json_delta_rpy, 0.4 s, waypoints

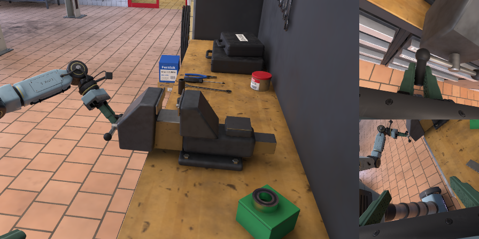R 375 -74 1276, -15 75 -64, 91 -14 -38, 110. L 241 636 930, 68 -26 -69, 0 -94 35, 15. Camera 572 -204 1449, -10 86 -51, 99 13 2

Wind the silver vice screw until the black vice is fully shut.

{"right": {"position": {"x": -0.1, "y": 1.7, "z": 0.3}, "rotation": {"roll": -0.1, "pitch": 0.0, "yaw": 0.0}}, "left": {"position": {"x": 2.3, "y": -48.9, "z": 83.5}, "rotation": {"roll": 0.2, "pitch": -0.1, "yaw": 0.5}, "grip": 0.10}}
